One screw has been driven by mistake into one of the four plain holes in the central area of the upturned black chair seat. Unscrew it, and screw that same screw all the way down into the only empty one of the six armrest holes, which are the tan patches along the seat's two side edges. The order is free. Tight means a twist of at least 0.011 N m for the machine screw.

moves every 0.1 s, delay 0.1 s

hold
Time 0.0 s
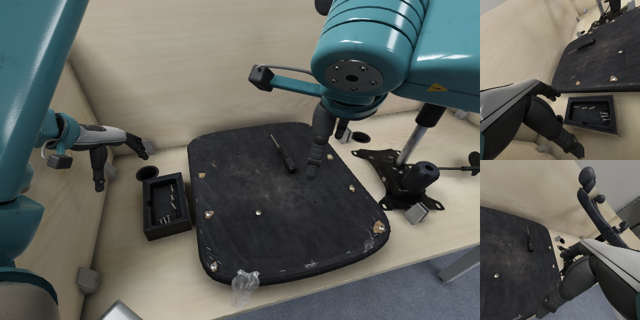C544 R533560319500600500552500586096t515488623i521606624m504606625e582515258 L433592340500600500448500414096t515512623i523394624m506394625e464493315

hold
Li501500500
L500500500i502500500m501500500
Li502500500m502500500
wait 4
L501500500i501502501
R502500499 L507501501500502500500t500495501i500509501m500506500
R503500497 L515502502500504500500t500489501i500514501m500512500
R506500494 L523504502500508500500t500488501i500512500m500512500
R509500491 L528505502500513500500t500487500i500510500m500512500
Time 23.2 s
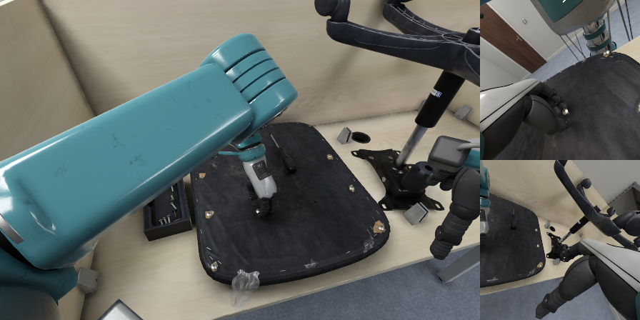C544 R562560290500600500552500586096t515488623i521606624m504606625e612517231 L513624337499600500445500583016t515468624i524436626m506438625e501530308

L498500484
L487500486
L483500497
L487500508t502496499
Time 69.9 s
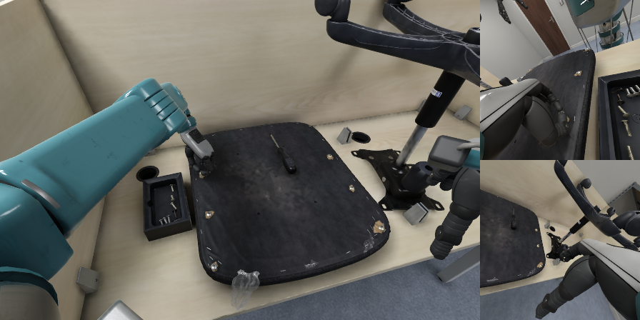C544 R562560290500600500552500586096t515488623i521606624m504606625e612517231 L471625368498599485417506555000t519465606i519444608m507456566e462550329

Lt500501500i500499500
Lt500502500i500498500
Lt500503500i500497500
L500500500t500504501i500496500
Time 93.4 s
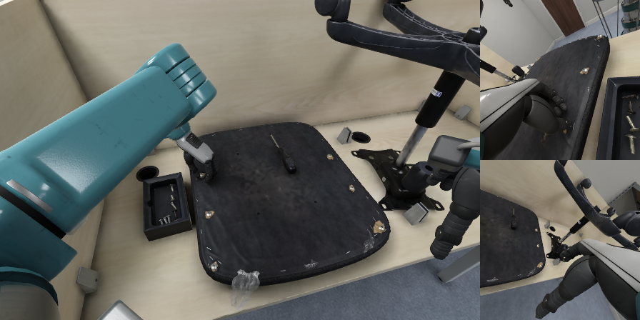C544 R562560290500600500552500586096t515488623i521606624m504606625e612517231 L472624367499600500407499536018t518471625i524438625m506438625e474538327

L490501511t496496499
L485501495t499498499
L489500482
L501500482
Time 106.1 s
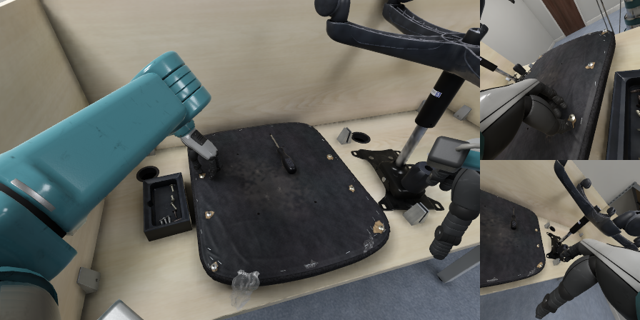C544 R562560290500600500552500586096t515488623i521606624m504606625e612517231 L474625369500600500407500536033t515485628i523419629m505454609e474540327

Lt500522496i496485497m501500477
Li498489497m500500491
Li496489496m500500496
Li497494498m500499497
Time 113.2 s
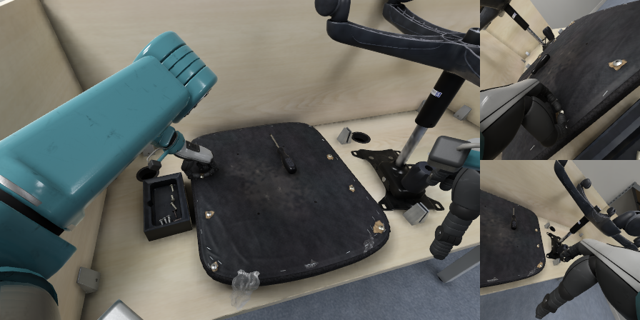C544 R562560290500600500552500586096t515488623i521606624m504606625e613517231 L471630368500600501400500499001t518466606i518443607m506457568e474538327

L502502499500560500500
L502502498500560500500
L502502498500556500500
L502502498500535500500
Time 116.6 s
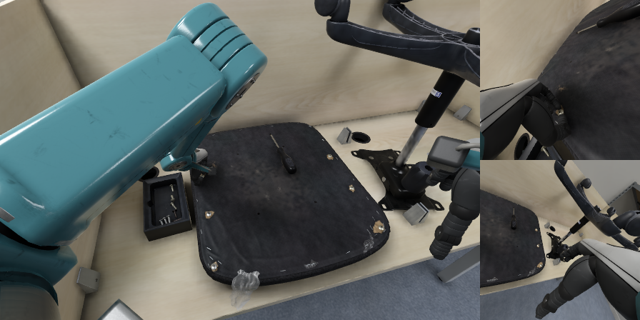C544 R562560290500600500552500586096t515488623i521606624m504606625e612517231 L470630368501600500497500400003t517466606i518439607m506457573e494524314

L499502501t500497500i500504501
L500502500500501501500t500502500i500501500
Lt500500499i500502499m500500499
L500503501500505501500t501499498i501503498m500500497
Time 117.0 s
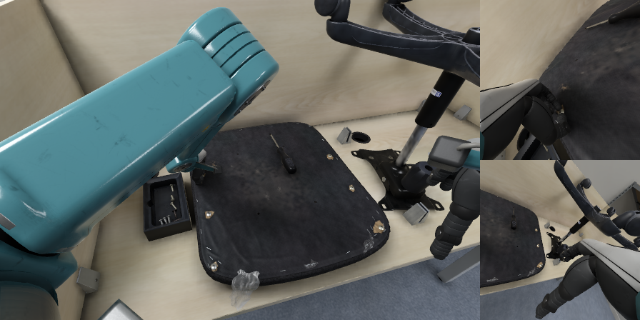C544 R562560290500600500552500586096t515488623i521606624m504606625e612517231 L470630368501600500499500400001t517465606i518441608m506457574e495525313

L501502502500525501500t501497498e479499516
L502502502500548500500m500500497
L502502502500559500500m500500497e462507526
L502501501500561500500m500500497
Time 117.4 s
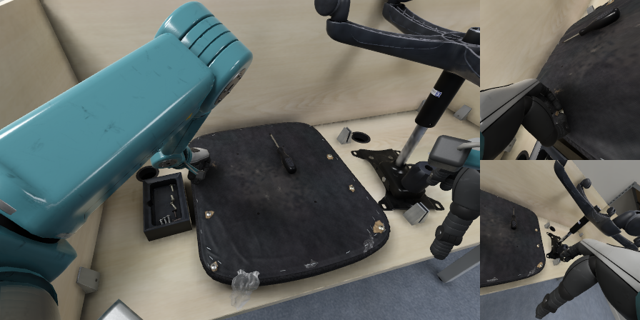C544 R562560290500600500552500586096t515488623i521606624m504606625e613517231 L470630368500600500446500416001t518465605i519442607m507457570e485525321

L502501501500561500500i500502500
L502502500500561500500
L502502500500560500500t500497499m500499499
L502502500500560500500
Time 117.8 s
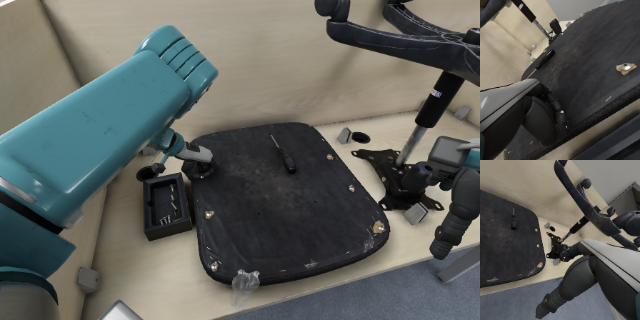C544 R562560290500600500552500586096t515488623i521606624m504606625e613517231 L471630368500600501401500487001t518466606i519443607m507456568e475534326

L502502499500561500500
L502502499500561500500
L502503498500561500500
L501503498500557500500
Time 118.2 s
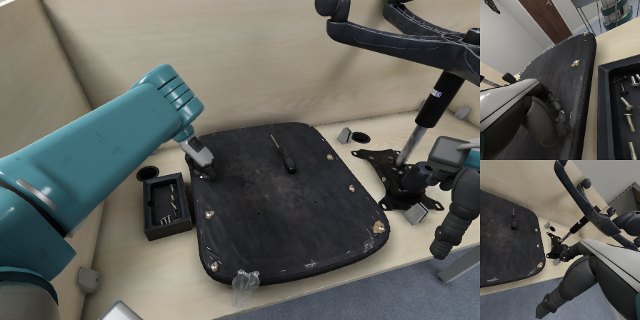C544 R562560290500600500552500586096t515488623i521606624m504606625e613517231 L471630368501600501426500568001t519465605i519443607m507456567e469548328

L501503498499537501500
hold
L501503499500503500500
hold
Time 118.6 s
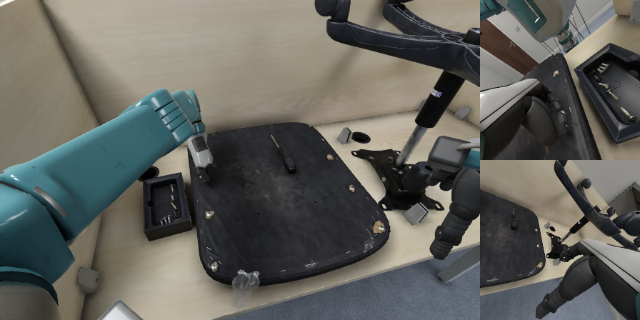C544 R562560290500600500552500586096t515488623i521606624m504606625e612517231 L471630368500600500451500587001t519465605i519443607m507456567e466554328

hold
L500500500500500500500
hold
hold
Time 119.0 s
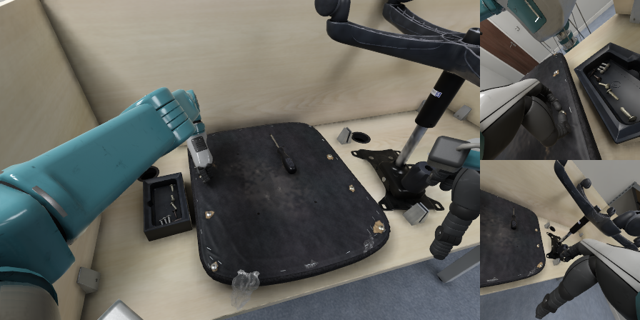C544 R562560290500600500552500586096t515488623i521606624m504606625e612517231 L471630368501600501451500587001t519465605i519443607m507456567e466553328

hold
L500500500500500500500
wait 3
Lt498498500
L501501500500499500500t499499500
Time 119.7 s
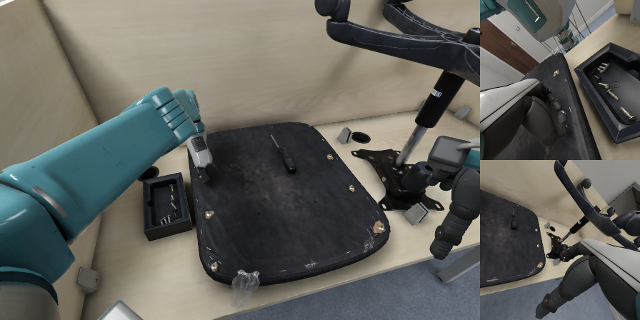C544 R562560290500600500552500586096t515488623i521606624m504606625e612517231 L471630368501600501451500587001t519465606i519443607m507456567e466553328

L501502500499497500500t500501500i500499500
L501502500499495500500
L501502500500491500500t500502500i500498500
L500501500500473500500t500503500i500497500
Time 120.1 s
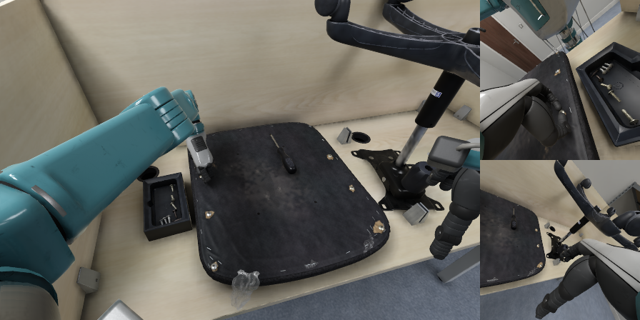C544 R562560290500600500552500586096t515488623i521606624m504606625e612517231 L472630368501600500444500583002t519466605i519442607m507456567e466552328

L500500501500454500500t500503501
L499500501500445500500
L499500501499443500500i499498500m500500501
L499501500499443500500m500500502
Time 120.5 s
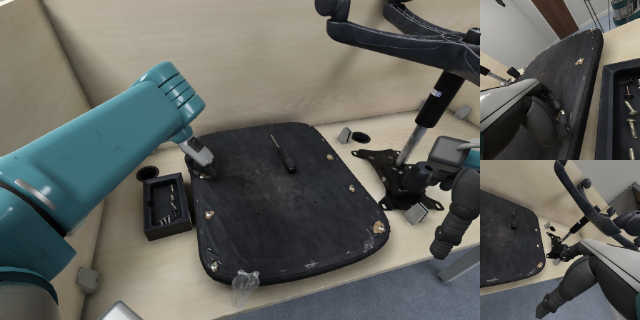C544 R562560290500600500552500586096t515488623i521606624m504606625e612517231 L471630368501600501402501522006t519469606i518439607m507456567e472540327

L498501500500443500500t499500500m500501503
L497501500500443500500i500499501m500501503
L498501499499444500500m500500502
L498501499499444500500i500500501e518477488
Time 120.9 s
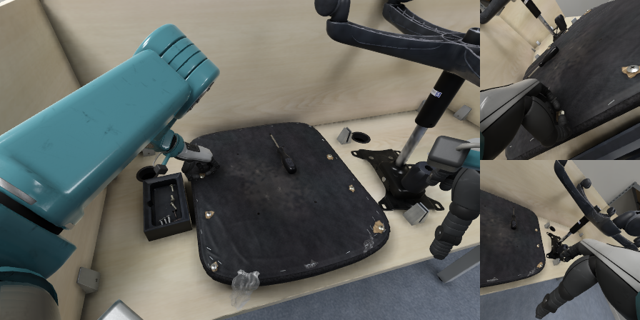C544 R562560290500600500552500586096t515488623i521606624m504606625e612517231 L471630368501600500419501442006t518469606i518438607m507457571e479529324

L498501499500443500500
L497502499500443501500e534493478
L498502499500447501500t500498501i500502501m500500503e540502473
L499502499500467500500t500496501i500504501
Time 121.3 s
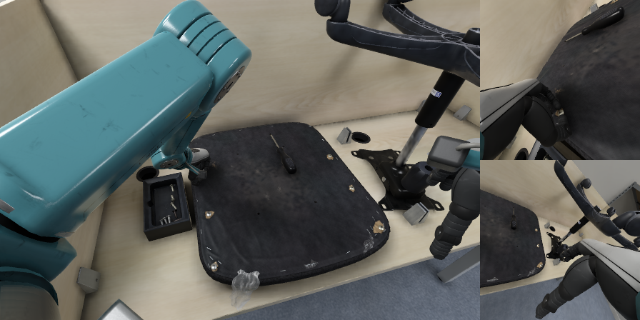C544 R562560290500600500552500586096t515488623i521606624m504606625e612517231 L470630368501600500487500401005t518468606i518439607m507456572e492524316

L499502500500488500500i500504501
L499502501t500496500i500499500
hold
L500502500500501501500t500501499i500502499
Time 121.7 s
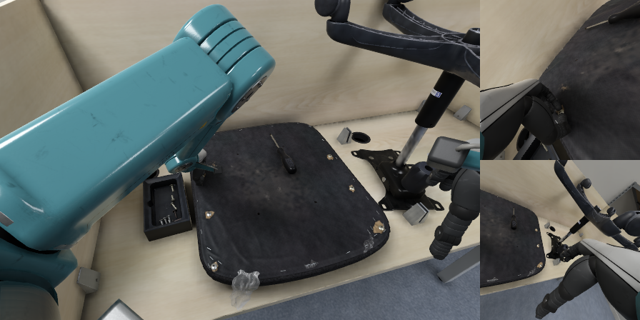C544 R562560290500600500552500586096t515488623i521606624m504606625e612517231 L470630368501600500499500400001t518464606i518440607m507456574e494524314

Lt500500499i501505499m500500498
Lm500500497
L500502501500505500500t500499499m500500497
L500502501500526501500m500500497e484502513
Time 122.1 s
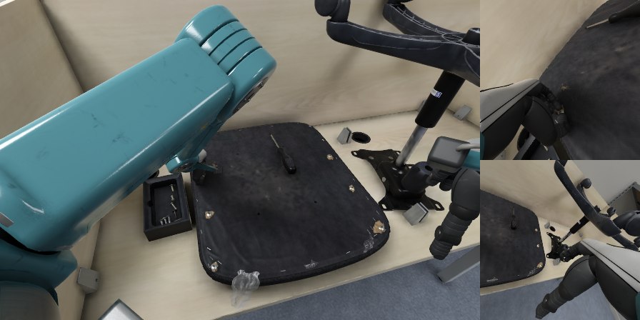C544 R562560290500600500552500586096t515488623i521606624m504606625e612517231 L470630368501600500497500400001t518465606i519442607m507456571e494524314

L501502502500548501500m500500497e469504523
L502502502500559500500i500503499m500500497
L502502501500561499500
L502502500500561500500
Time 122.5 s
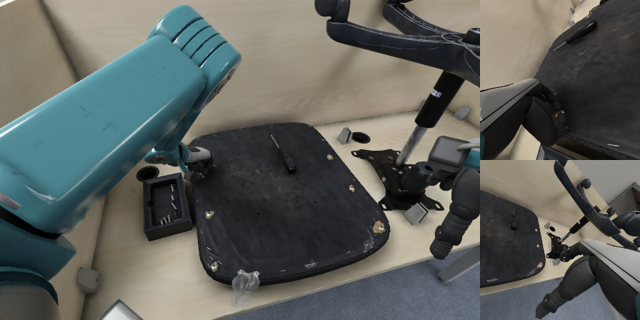C544 R562560290500600500552500586096t515488623i521606624m504606625e613517231 L471630368500600500430500429001t518465605i519443607m507456568e482527323

L501503501500561500500
L501502501500561500500
L501502501500561500500
L501503501500562500500
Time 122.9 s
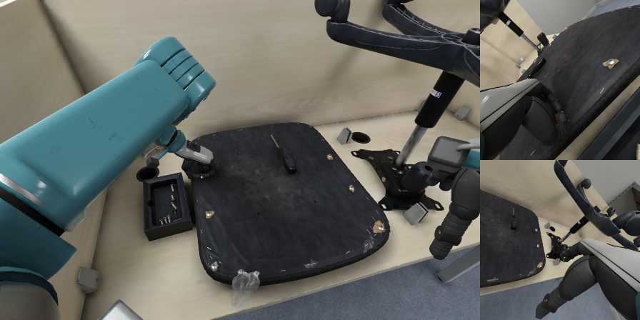C544 R562560290500600500552500586096t515488623i521606624m504606625e613517231 L471630368500600500400500508000t520465605i519444607m507456567e474538327

L501502500500562500500
L501502499500561500500
L501502499500557500500
L501502499500537500500
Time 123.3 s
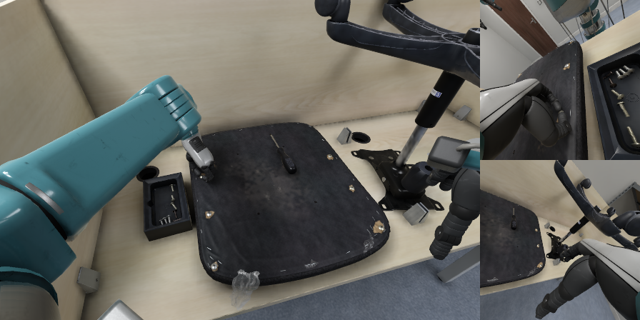C544 R562560290500600500552500586096t515488623i521606624m504606625e613517231 L471630368500600501441500580000t520465605i519443607m507456567e467552328

L501502500500515500500
hold
hold
L500500501500500500500
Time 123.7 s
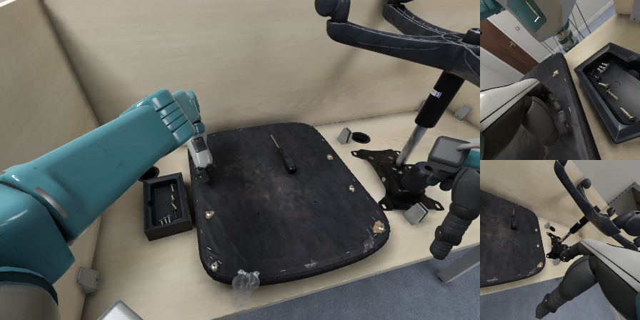C544 R562560290500600500552500586096t515488623i521606624m504606625e613517231 L471630368500600501451500587000t520465605i519443607m507456567e466554328

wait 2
L501501500
hold
L501501500499500500500t499500500i500501500
L501502500499499500500t500501500i500499500
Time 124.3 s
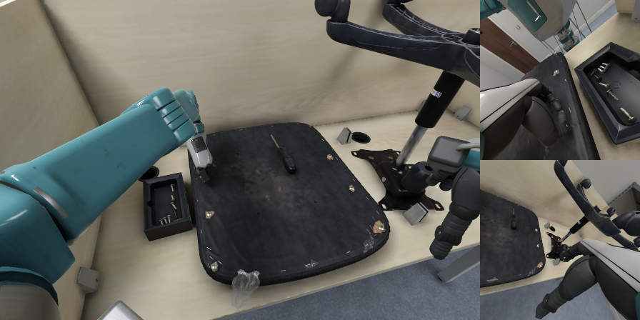C544 R562560290500600500552500586096t515488623i521606624m504606625e612517231 L471630368501600501449500586000t520465605i519443607m507456567e466553328

L501501500500497500500
L501501500500494500500t500502501i500498500
L500500500499478500500t499503500i499497500
L499500500499458500500t499503501
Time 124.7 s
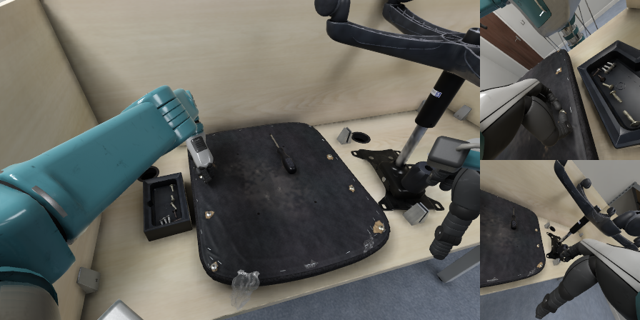C544 R562560290500600500552500586096t515488623i521606624m504606625e612517231 L472630368501600501435500576003t520467605i519441607m507456567e467551328

L498500501499447500500
L498500501499444500500t500499500i500498500m500500501
L498501500499443500500t499499500m500500504
L498501500500443501500i500499501m500500505
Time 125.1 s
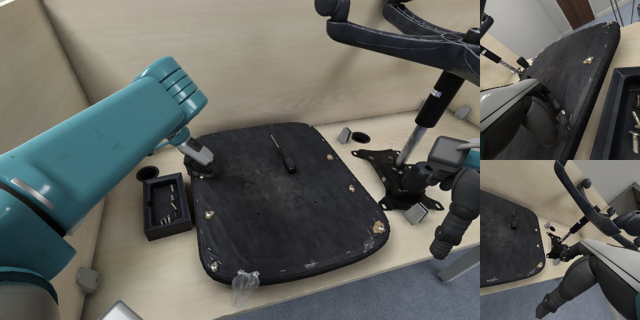C544 R562560290500600500552500586096t515488623i521606624m504606625e612517231 L471630369501600500400501505005t519468605i518439607m507456569e474538327

L498501499500444501500t499500501
L498501499499444500500t499500501
L498502499500444500500
L498502500500443500500i499499501e520479486
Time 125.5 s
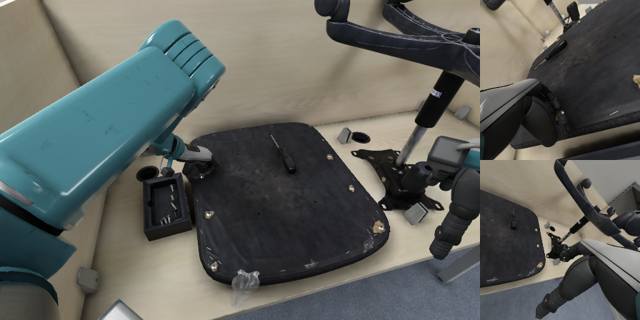C544 R562560290500600500552500586096t515488623i521606624m504606625e612517231 L471630369501600500429501429005t518468606i518439607m507456572e482528323

L498502499499443500500e526487482
L498502498499445500500t499499501i499500501m500500502e538499474
L498502498500462501500t500495501i501504501
Lt500495500
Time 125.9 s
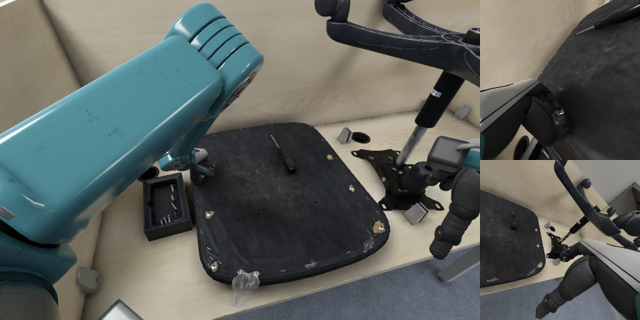C544 R562560290500600500552500586096t515488623i521606624m504606625e612517231 L470630368501600500496500400003t517466607i518440608m507456574e494524314

L500503501500497501500i500502500
L500503501t500502499
Lt500499498i500503498m500500499
L500503501500503500500m500500497
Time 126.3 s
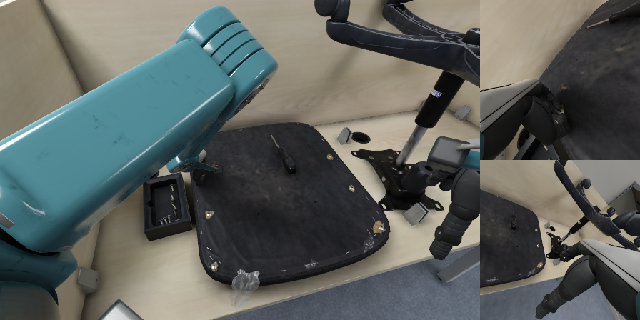C544 R562560290500600500552500586096t515488623i521606624m504606625e612517231 L470630368500600500500500400002t517465606i518441607m507456574e495524313

L500502501500521500500e485501512
L501502502500544501500m500500497e467501524
L501502502501558500500m500500497
L501502502501561500500i500502500m500500497
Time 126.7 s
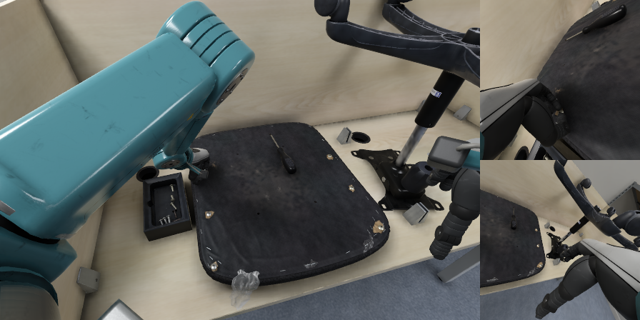C544 R562560290500600500552500586096t515488623i521606624m504606625e612517231 L471630368500600500451501413001t518465605i519442606m507456570e485525320

L501502501500561500500t500498500m500500497
L501502501500562500500
L501502501500562500500
L501502501500561500500
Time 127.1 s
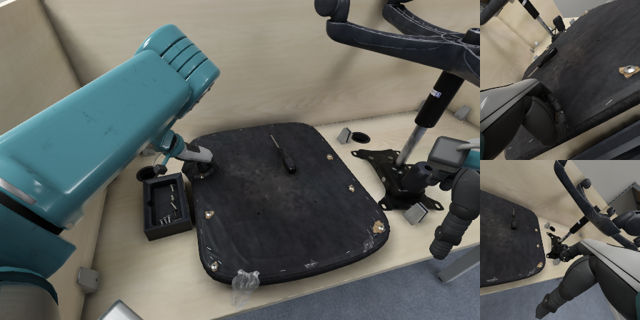C544 R562560290500600500552500586096t515488623i521606624m504606625e613517231 L471630368500600501402500482001t519466605i519443607m507456567e476534326

L501502501500561500500
L501502500500561500500
L501502500500561500500i500501499
L501503499500560500500
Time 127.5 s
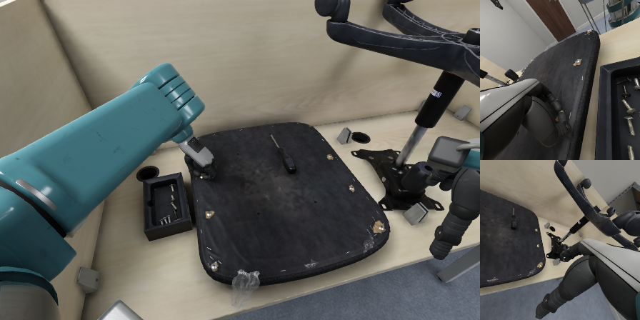C544 R562560290500600500552500586096t515488623i521606624m504606625e613517231 L472630368501600501423500564001t519465605i519443607m507456567e469548328

L500503498500542501500
L499502498499519501500
L499502498
hold
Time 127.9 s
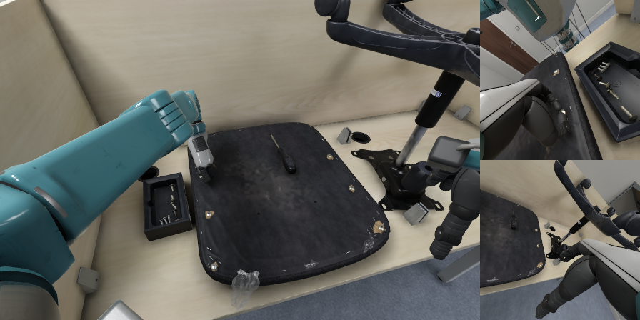C544 R562560290500600500552500586096t515488623i521606624m504606625e612517231 L472630368500600501451500587001t519465605i519443607m507456567e465554328

hold
L500500500500500500500
hold
hold
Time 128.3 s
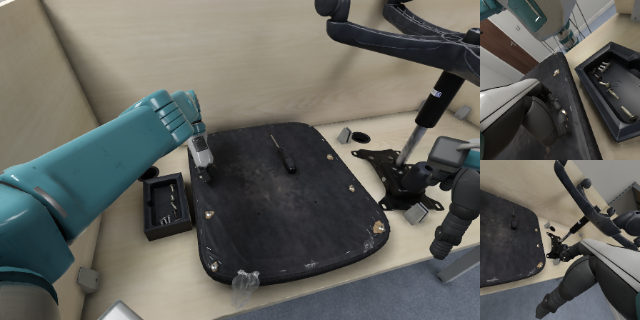C544 R562560290500600500552500586096t515488623i521606624m504606625e612517231 L472630368501600501450500587001t519465605i519443607m507456567e465554328

Lt499498499i500503499
L500500500500500500500
hold
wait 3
L499501499i500501500
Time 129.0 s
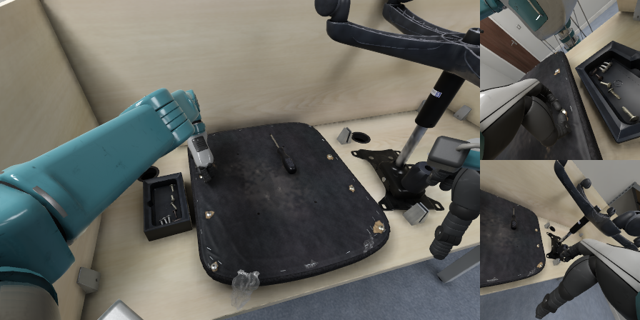C544 R562560290500600500552500586096t515488623i521606624m504606625e612517231 L472630368501600501449500586000t519465605i519443607m507456567e465553328

L498502498499499501500t500499500i500501500
L498502498499497501500t500501500i500499500
L498501499499492500500t500502500i500498500
L498501499499474500500t501503501i500497500
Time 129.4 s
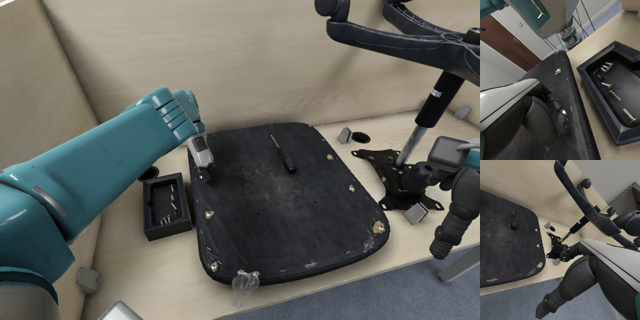C544 R562560290500600500552500586096t515488623i521606624m504606625e612517231 L472630368501600501443500582002t518466605i519442607m507456567e466552328

L498501500500455500500
L499500501500445500500t500502500i499497500
L498501500499443500500
L498501500499443500500i500499500
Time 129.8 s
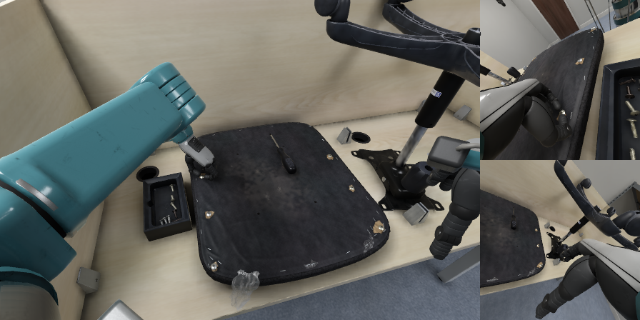C544 R562560290500600500552500586096t515488623i521606624m504606625e612517231 L472630369501600501402501522006t518469606i518439606m507456567e472541327

L497501500500443500500m500500501
L497501499500444500500i500499501
L498501499499444500500
L498501499499443500500
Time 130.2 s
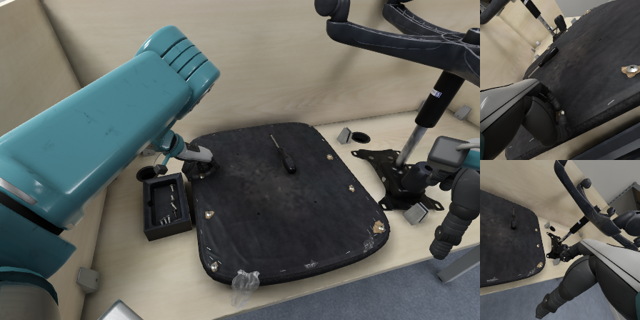C544 R562560290500600500552500586096t515488623i521606624m504606625e612517231 L471630369501600500419501442006t518469605i518439607m507456568e480529324

L497501499500443500500t500499500e522481485
L497502499500443501500i499499501e531490479
L498502499499447501500t499498501i499501501m499500506e538501474
L499502499500467500500t499496501i500503501
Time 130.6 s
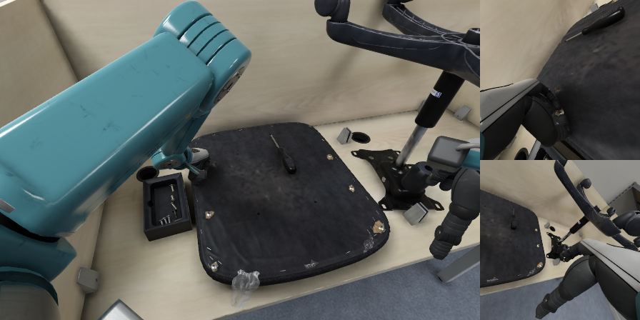C544 R562560290500600500552500586096t515488623i521606624m504606625e612517231 L470630368501600500487500401005t518468606i518439607m507456569e492524316

Li500504501
L499502501500498501500t500496500i500504501m500500502
Lt500499500i500499500
L500503500t500500499i500501499
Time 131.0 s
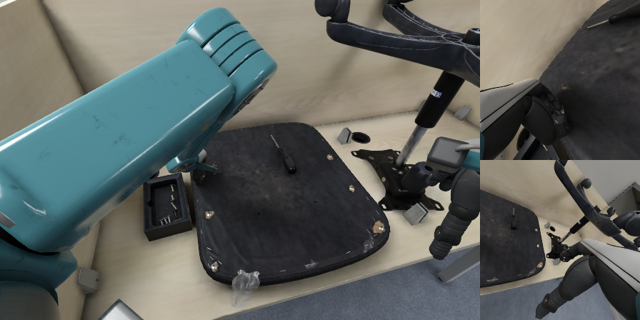C544 R562560290500600500552500586096t515488623i521606624m504606625e612517231 L470630368501600500500500400001t517465607i518441608m506457574e495525313

L500503501500506500500t501499498i501503498m500500498
L500502502500526500500m500500497e481501515
L501502502500547501500m500500497e465500525
L502502502500559500500t500498500i500503500m500500497
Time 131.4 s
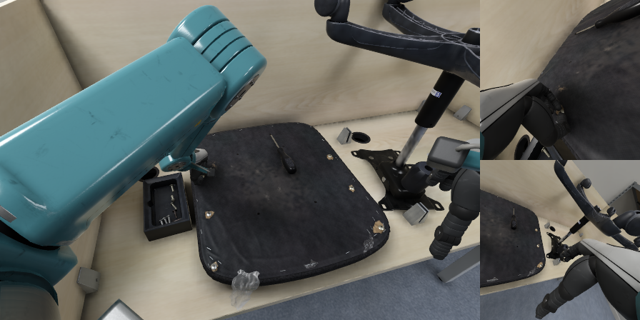C544 R562560290500600500552500586096t515488623i521606624m504606625e612517231 L470630368500600500467500406001t518465605i519442606m506457572e488524318

L502502501500562500500m500500497
L501502501501561500500i500502500m500500497
L501502501500561500500
L501502501500561500500
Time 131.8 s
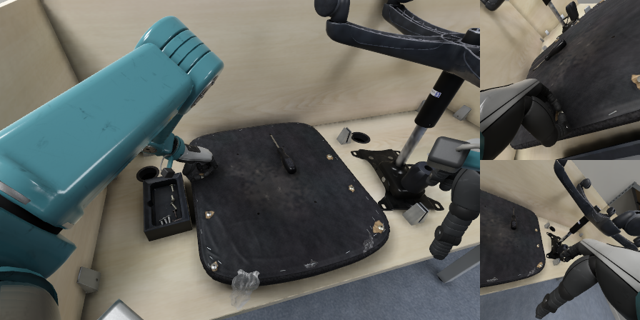C544 R562560290500600500552500586096t515488623i521606624m504606625e612517231 L471630368500600500406500465001t519466605i519444607m506457568e477531326

L501502501500561500500
L501502501500561500500
L501503500500562500500
L501503500500562500500
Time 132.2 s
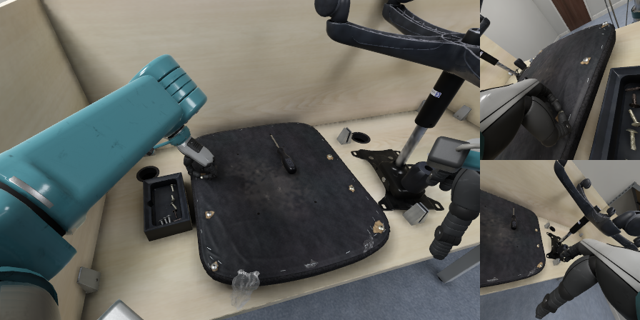C544 R562560290500600500552500586096t515488623i521606624m504606625e613517231 L471630368500600501413500550001t520465605i519443607m506457568e470545328

L501503499500557500500
L501503499500537500500
hold
hold
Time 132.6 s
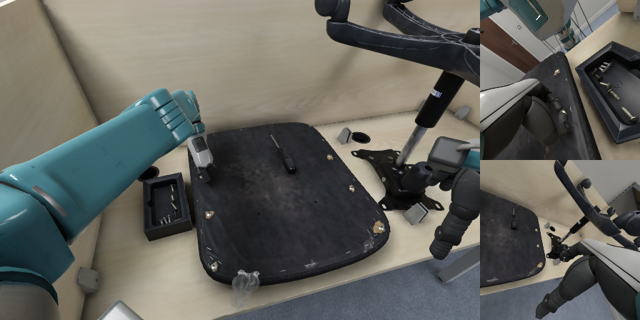C544 R562560290500600500552500586096t515488623i521606624m504606625e613517231 L472630368501600501450500587000t519465605i519443607m506457568e465554328

hold
L500500500500500500500
hold
hold
L500501500
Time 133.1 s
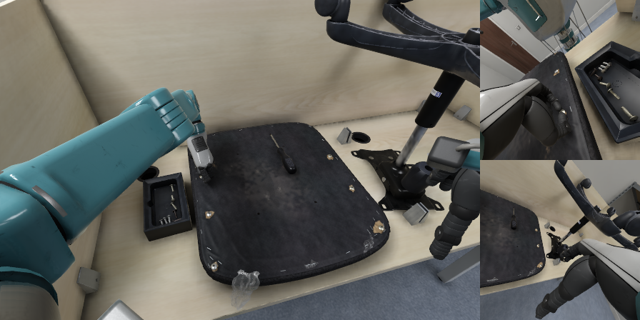C544 R562560290500600500552500586096t515488623i521606624m504606625e612517231 L472630368501600501449500586000t519465606i519443607m506457568e466553328

L500500500500500500500
Lt497499500m500499499
hold
hold
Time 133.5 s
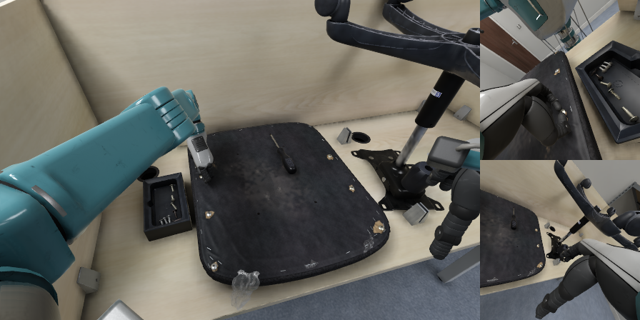C544 R562560290500600500552500586096t515488623i521606624m504606625e612517231 L472630368501600501448500586001t518465606i519443607m506456567e466553328

Lt499499499
L499501499499501501500i500501499
L498502498499499501500t501500500i500499500
L498502498499497501500t501501500
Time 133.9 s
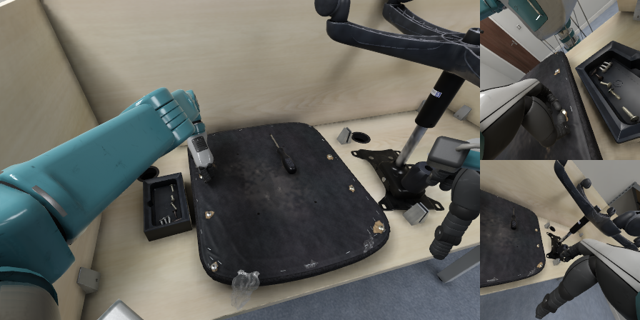C544 R562560290500600500552500586096t515488623i521606624m504606625e612517231 L472630368501600501448500586001t517465605i519443607m506456567e466553328

L499501499499491501500t501502500i500498500
L498501500499473500500t501503500i500497500
L498501500500454500500t501503501
L499500501500445500500t500501501i499497501
